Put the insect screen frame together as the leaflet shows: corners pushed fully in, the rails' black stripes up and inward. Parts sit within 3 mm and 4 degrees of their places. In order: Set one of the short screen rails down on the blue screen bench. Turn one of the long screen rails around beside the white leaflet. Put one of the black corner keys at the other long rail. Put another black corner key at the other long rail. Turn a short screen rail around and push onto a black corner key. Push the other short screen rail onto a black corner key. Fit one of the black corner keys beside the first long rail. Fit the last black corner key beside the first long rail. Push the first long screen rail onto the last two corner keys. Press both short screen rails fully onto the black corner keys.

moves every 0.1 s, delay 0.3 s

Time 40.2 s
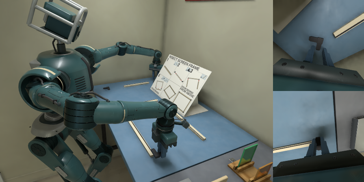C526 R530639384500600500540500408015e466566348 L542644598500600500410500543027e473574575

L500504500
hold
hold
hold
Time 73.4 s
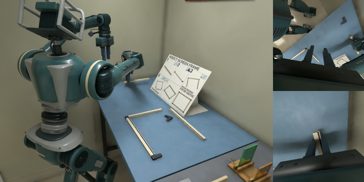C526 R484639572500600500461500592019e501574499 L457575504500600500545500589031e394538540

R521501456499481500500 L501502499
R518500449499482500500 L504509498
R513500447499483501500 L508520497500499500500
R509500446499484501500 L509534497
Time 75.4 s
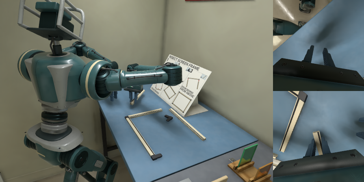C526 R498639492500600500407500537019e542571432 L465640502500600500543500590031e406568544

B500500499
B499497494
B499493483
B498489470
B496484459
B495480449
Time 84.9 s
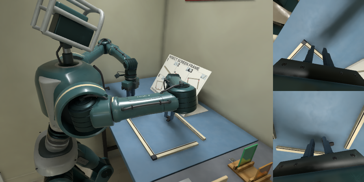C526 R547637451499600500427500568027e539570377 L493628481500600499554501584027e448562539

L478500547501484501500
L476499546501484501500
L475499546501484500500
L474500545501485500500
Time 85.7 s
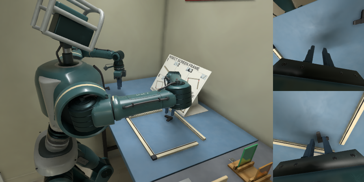C526 R549637457500600500424500565027e538571383 L472628521500600500509500600027e401574545

L467500540500484500500e471516485
L467502539501485501500e473516485
L469512536501487501500
L472522531501488500500
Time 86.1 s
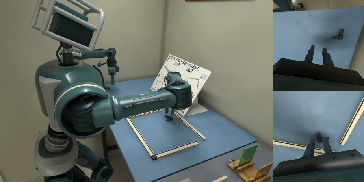C526 R549637457500600501424500565027e538571383 L458628540500600499486501599027e383581539

L480522522501491500500
L489517513501495500500
L495509505
L498503501
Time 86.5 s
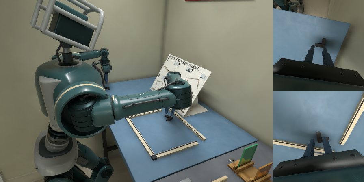C526 R549637457500600500424500565027e538571383 L444633555500600500465501594027e373587532

hold
hold
hold
R498506499 L500506499
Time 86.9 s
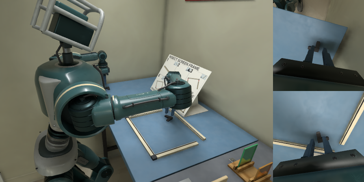C526 R549637457500600500424500565027e538571383 L440638558500600500461500592027e371588531

R497512498 L500512497500501500500
R498516498 L500515498
R499516499 L500515500
R500514500 L500514500
R500513500 L500513500e500502500
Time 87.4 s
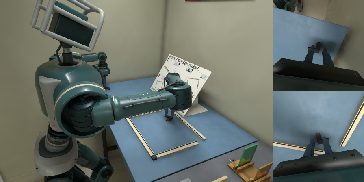C526 R548640456500600500424500565027e539572383 L440641557500600500462500592027e370587530

R500510500 L500510500e500502500
R500507500 L500507500e501503500
Le501502500
R500502500
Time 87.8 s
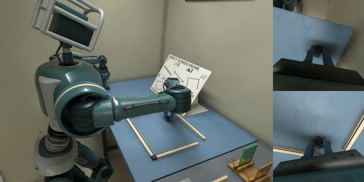C526 R548646456500600500424500565027e539575383 L440647557500600500462500592027e370587531

hold
R500502500499500500473 L500500500500500500473
hold
hold
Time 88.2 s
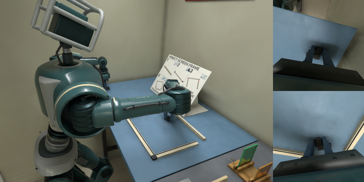C526 R548648456500600501424500565027e539576383 L440649557500600500462500592027e370588531

hold
R502502498
hold
R502499498 L500497500
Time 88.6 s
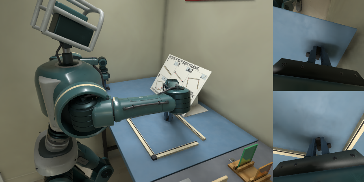C526 R547648457500600500424500565015e539576384 L440649557500600500462500592015e370588530

R502493498 L500491500
R501483500 L500483500
R500475500 L500476500
R499479500 L500479500
R499490500 L500490500
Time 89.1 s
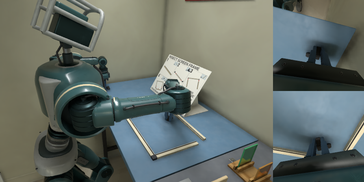C526 R548647456500600500424500565015e539576383 L440647557500600500462500592015e370588530

hold
hold
hold
hold
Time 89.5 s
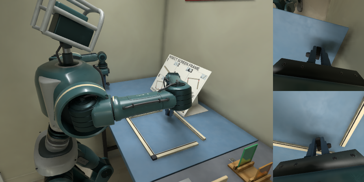C526 R548639456500600500424500565015e539572382 L440639557500600500462500592015e370588530

R506500491500502500500 L504491494
R513500480500505500500 L508481487500499500500
R519500469501507500500 L515471480
R523501462500509500500e503497467 L520465475499499500500
R526501459500510501500e502498467 L524464472499499500500
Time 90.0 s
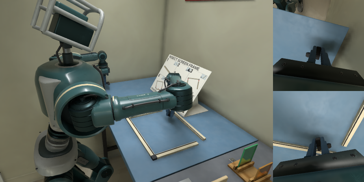C526 R550639453500600500426501567015e539572381 L441637556500600500462500592015e371588531

R526501458500510501500e500498467 L527467471
R526502457500510500500 L532472469
R526501458499510499500 L536478469
R526501458499510500500 L540485470
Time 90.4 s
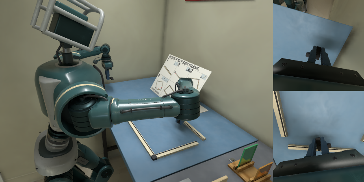C526 R561639437499600500436499576015e541571367 L451622545500600500460500592015e377584535

R526502458500510500500 L542492471
R526503458500510500500 L544499472499500499500e546477508
R525503460500509500500 L545506474
R519502469500507500500 L545511476
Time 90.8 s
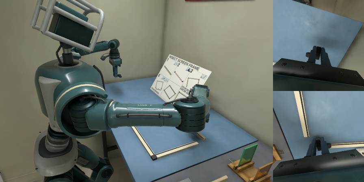C526 R573640418500600500448500586015e540571354 L467613532499600501460499592015e394576543

R513501480499505499500 L545515477
R507500490 L545518478499500499500
R502500497500501500500 L544521479
L543522480e547497489
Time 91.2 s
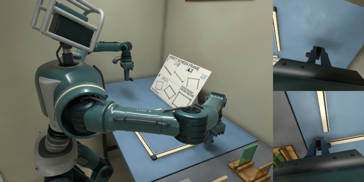C526 R583641403500600500459499591015e538573344 L487616521499600501460499591015e415567546

L543522480e546498486
L543521479499500499500
L543521479
L543521479
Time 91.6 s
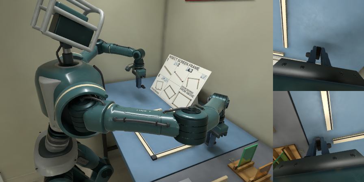C526 R584641401500600500461500592015e538573343 L507625512499600500459499591015e437564543

L543520478
L543520478500500500500
L541519480
L532515486500501499500
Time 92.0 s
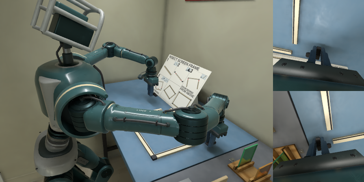C526 R584641402500600500461500592015e538573343 L527634503500600500459500591015e457567535

L521511493e517506483
L510506498e507501492
hold
hold
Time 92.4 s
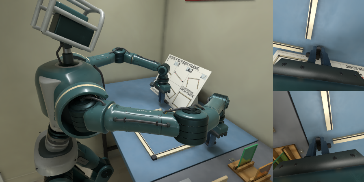C526 R584641402500600500461500592015e538573343 L543641496499600500460500592015e474573523

hold
hold
hold
hold
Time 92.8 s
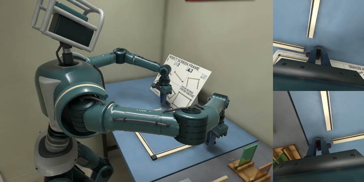C526 R584641402500600500461500592015e538573343 L544642495500600500460500592015e476573521

L501500501
hold
L500500500
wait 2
R500507504 L501506496
R501513507 L502512492500501500500
R501514505 L501515494
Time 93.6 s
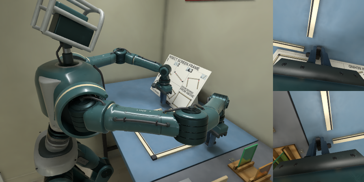C526 R584641402500600500461500592015e538573343 L544642496500600500460500592015e476573521

R500512501 L500513498
R499509500 L500509500
R500507500 L500507500
R500504500 L500505500
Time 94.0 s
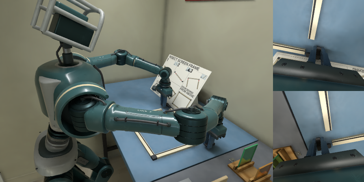C526 R584645403500600500461500592015e539575346 L545646494500600500461500592015e477575520

hold
hold
hold
hold
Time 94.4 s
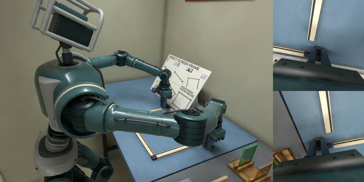C526 R584648403500600500461500592015e539576346 L545648494501600501461500592015e477577519

R500501501 L499502500
R499500502 L498500500
L498500499
L500500498
R499500503 L501500495
R498500506 L502500493
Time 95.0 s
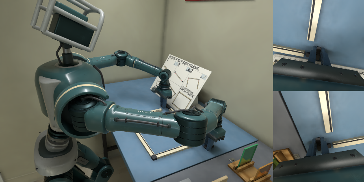C526 R584648404500600500461500592015e539576346 L545648494500600500461500592015e477577520

R497500509 L503500492500501500500
R497500509 L504500491
R496500509 L504500490
R496500509 L503500490
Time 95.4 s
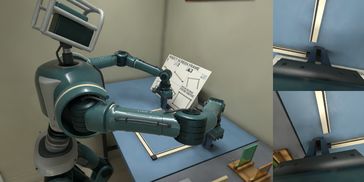C526 R583648406500600500461500592015e539576347 L545648491500600500461500592015e478577519

R497500508 L502500492
R498500506 L502500494
R499500505 L502500496
R499500503 L502500497
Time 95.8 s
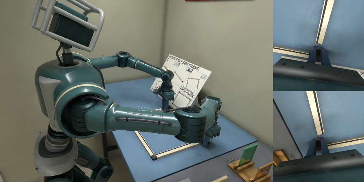C526 R581648410500600500461500592015e539576349 L547648487500600500462500592015e480577516

R499500502
hold
hold
hold
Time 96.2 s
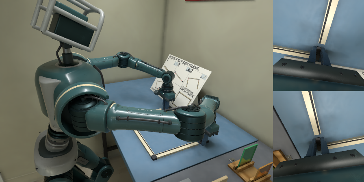C526 R581648411500600500461500592015e540576350 L548648486500600501461499592015e481577514

hold
R499500503 L499500501499500500500
R499500504500499500500 L498500502499499500500
R500500503 L498500502e498495502
Re500497502 Le501496500
hold
R500500500500500500512 L500500500500500500512
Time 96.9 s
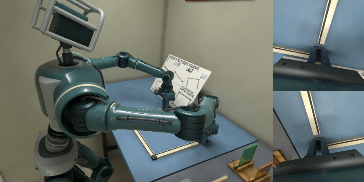C526 R581648412500600500461500592015e540576351 L547648486500600500460500592015e480577515

hold
hold
hold
R500499500 L500498501
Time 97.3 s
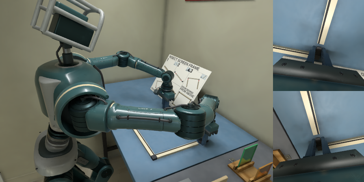C526 R581648412500600500460500592024e540575352 L547648486500600500460500592025e480576515

R500490500 L500490500
R500481502500502500504 L499482499500502500504
R497480511500509500500 L490481492500509500500
R494485524500517500500 L480485484500517500500
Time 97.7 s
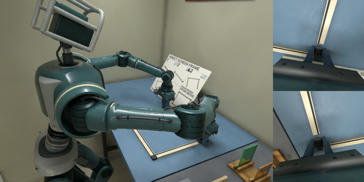C526 R580647412500600500460500592027e540575352 L547647487500600500460500592027e480576515

R490492535500526500500 L471492478500525500500
R488497542500532499500 L465497473500531499500e491491510
R488500544500533499500 L462499470500533499500
R488500545500534500500 L461499469500533500500
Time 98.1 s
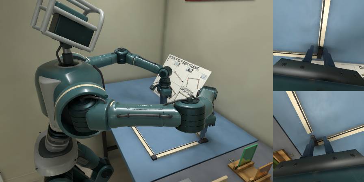C526 R578640420500600500479500598031e540572355 L541640481500600500478500598031e478572518

R487500545500534500500 L461500470500533500500
R487500545500534499500 L461500470500534500500
R487500545501534499500e493498541 L461500469500534500500e503497496
R487500545501534499500 L462500469500533500500e506496492
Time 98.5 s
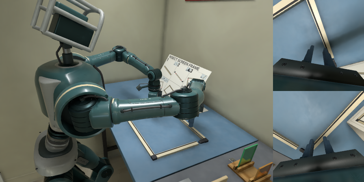C526 R572639439500600500530501596031e540572370 L525640468501600500528500596031e475569521

R488499545500534499500 L462500470500533500500e507497491
R488500543500532500500 L463500471500532500500
R490500533501525499500 L471501477500524500500
R494500521501516499500 L481502485500515501500
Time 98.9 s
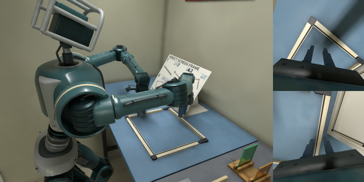C526 R566639459500600500574500568031e537572389 L508640453501600500573500569031e476568520

R498500510500508500500 L491501493500508501500
hold
hold
hold
